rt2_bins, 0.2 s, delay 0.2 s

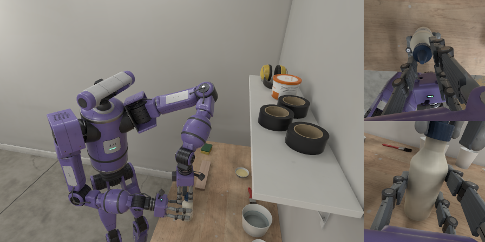R 426 238 68, 55 82 -13, 83 -56 0, 53. L 421 228 163, 0 0 -100, 87 -49 0, 29. Camera 1105 -213 1064, -74 45 -50, 52 85 0

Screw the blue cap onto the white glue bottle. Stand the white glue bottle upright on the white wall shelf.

0 128 128 128 128 128 128 166 130 129 128 128 128 150 214
